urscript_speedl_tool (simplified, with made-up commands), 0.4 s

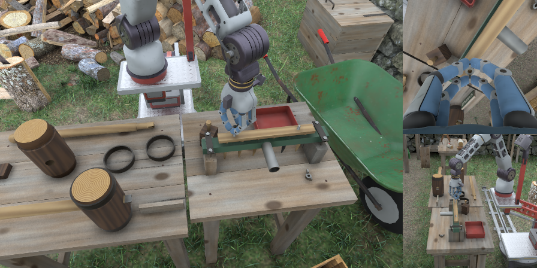R 84 549 474, 0 100 -1, 66 0 -75, 0, tips 19 -7 146, 18 8 146, -18 7 147, -18 -8 146. Base. Camera 739, -2 78 63, 100 3 0

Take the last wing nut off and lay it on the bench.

speedl(in_tool([-0.039, 0.032, -0.019, 0.00, -0.01, 0.86]), a=5)
rq_move(255)
set_thumb([0.000, 0.000, 0.000])
set_index([0.000, 0.000, 0.000])
set_middle([0.000, 0.000, 0.000])
set_ring([0.000, 0.000, 0.000])
set_base([0.000, 0.000, 0.000])
